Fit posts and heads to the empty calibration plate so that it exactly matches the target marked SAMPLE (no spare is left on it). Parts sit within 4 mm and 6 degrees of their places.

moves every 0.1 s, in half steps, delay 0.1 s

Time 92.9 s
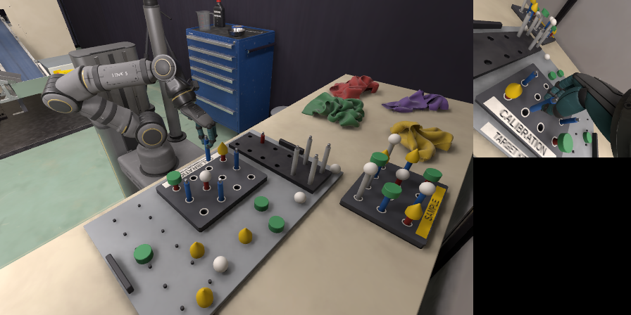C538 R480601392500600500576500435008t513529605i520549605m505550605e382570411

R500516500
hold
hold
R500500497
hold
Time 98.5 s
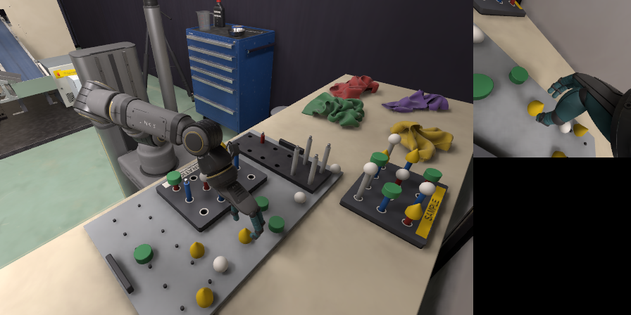C538 R506615334500600500570500428044t513511605i520568605m505568605e417566389

R500550500t500505500
R500552500t500503500i500498500m500498500
R500544500t500505500i500495500m500495500
R500530500t500505500i500495500m500495500
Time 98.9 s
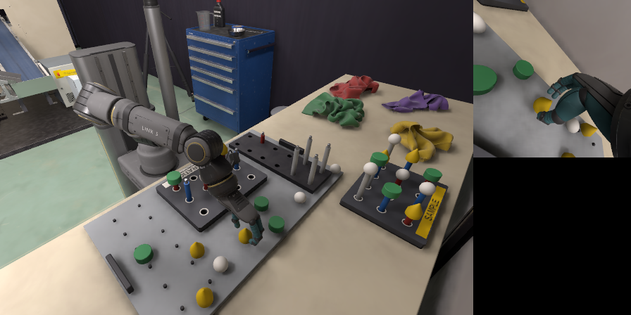C538 R506622334500600500570500428039t513514605i520566605m505566605e417567388

Ri500495500m500495500
Rt500505500i500495500m500495500
Rt500505500i500495500m500495500
Rt500502500i500495500m500495500
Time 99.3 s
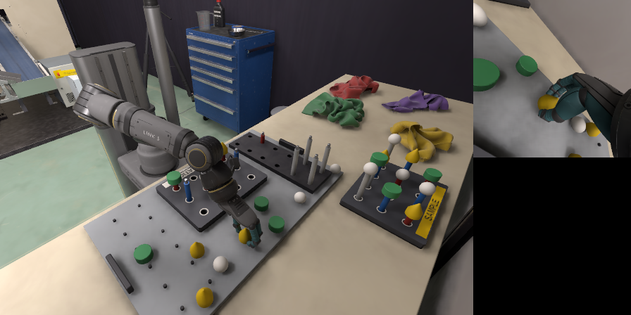C538 R506625334500600500570500428028t513519605i520560605m505560605e417567388

Rt500504499i500499499m500499499
Rt500507498i499498499m500498499
hold
Rt500507499i499497500m500497499
Ri500496500m500496499
